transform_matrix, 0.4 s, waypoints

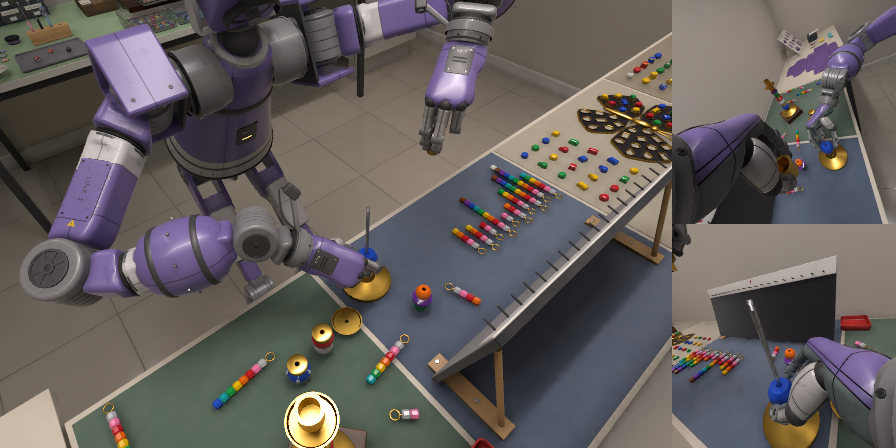R 463 -3 75, -13 70 -70, 98 18 0, 23, tips 15 20 124, 15 71 126, 6 45 63, -10 42 56. L 471 129 286, 0 0 -100, -51 86 0, 22, tips 15 -28 124, 24 -64 125, 6 -64 125, -11 -43 56. Base. Camera 797 -315 666, -54 40 -74, 62 78 -3
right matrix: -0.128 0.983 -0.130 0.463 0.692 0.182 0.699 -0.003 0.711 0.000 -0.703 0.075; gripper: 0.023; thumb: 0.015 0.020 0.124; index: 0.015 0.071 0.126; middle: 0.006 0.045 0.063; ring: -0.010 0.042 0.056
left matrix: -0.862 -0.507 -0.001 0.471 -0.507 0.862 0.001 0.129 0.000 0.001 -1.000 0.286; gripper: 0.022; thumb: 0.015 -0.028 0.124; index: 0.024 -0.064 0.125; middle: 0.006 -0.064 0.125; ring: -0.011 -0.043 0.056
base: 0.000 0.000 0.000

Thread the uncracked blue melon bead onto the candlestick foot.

right matrix: -0.127 0.984 -0.128 0.463 0.692 0.180 0.699 -0.004 0.710 0.000 -0.704 0.049; gripper: 0.008; thumb: 0.016 0.031 0.122; index: 0.016 0.059 0.123
left gripper: 0.007; thumb: 0.016 -0.037 0.122; index: 0.023 -0.059 0.124; middle: 0.007 -0.060 0.123
